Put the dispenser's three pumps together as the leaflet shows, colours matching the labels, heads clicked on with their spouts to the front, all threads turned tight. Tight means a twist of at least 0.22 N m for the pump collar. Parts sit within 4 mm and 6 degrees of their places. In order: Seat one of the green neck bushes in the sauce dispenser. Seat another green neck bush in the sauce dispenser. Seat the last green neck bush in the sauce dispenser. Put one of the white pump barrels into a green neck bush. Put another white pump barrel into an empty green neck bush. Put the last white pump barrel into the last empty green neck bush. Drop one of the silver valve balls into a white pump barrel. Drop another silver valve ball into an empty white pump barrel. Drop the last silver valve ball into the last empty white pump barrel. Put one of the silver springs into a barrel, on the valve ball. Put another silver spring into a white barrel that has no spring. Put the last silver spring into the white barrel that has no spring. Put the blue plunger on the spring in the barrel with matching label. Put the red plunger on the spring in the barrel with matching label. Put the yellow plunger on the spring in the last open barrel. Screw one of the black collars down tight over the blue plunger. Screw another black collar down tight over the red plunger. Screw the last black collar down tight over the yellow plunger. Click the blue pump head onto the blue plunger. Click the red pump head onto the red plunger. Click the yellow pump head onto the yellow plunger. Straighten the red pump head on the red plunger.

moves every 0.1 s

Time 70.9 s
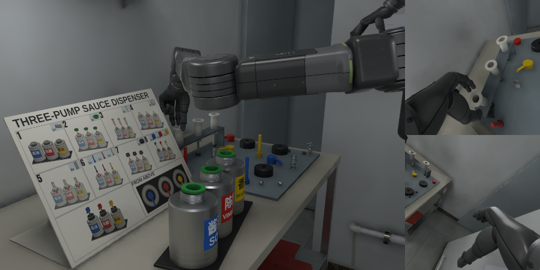C516 R656514612500600500418500557096t515488623i521606624m504606625r487607622l472604602e710478531 L482571527500600500538500407051t515486624i524419626m506420626r490460566l478461559e506525428

L501512499
L501511500
L501506500
hold
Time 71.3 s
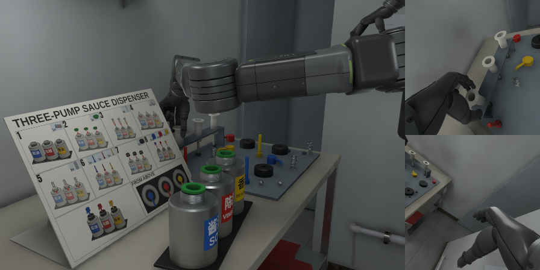C516 R656514612500600500418500557096t515488623i521606624m504606625r487607622l472604602e710478531 L482576528500600500538500407051t515486624i524419626m506420626r490460566l478461559e506526428

L501499499
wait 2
Lt500494500i500506500m500506500
hold
Lm500506500
